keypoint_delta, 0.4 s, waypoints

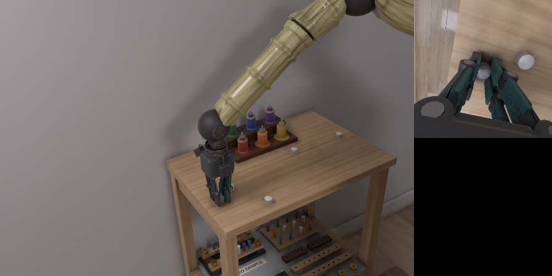R -25 754 962, 0 100 0, 88 0 47, 18. Base. Camera 776, -4 50 86, 100 8 0

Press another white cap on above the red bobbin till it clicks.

R516451545509500504492500495 B500500500
